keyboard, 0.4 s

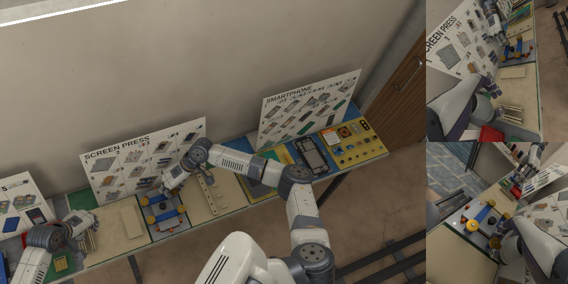R -27 1344 589, 0 100 0, -88 0 -48, 21, tips 15 29 124, 24 65 125, 6 64 125, -10 41 64, -21 39 57. L -294 1286 407, 0 100 0, -52 0 -85, 26, tips 15 -26 124, 24 -68 125, 7 -67 125, -10 -41 66, -21 -39 59. Base. Camera 1404, 7 86 51, 100 -8 0

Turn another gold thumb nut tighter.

R> s1 e25 x15 thumb 0 -2 1 index 0 1 1 middle 1 1 2 ring 0 0 -3 little 0 0 -2 L> x1
